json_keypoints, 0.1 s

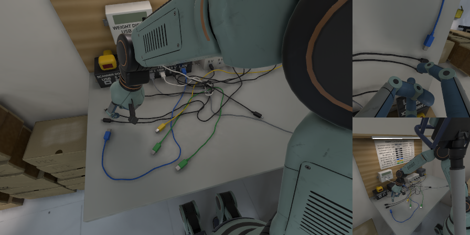R 419 277 920, 16 36 -92, 44 81 39, 32, tips 0 29 103, 19 10 147, -19 11 147. Base. Head -15 56. Camera 55 192 1371, 54 -14 -83, -26 -97 0
{"arm": {"points": [399.5, 234.0, 1029.9, 407.4, 256.2, 909.5, 430.3, 297.9, 929.7], "thumb": [0.0, 28.7, 102.6], "index": [18.7, 10.3, 146.5], "middle": [-18.6, 10.5, 147.0]}, "base": [0.0, 0.0, 0.000], "head": [-0.259, 0.976]}

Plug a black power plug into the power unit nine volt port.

{"arm": {"points": [410.6, 269.7, 1016.4, 421.3, 297.8, 897.4, 440.6, 340.2, 920.4], "thumb": [0.0, 28.6, 102.0], "index": [19.1, 9.9, 146.0], "middle": [-18.6, 10.4, 147.1]}, "base": [-0.1, 0.0, 0.000]}
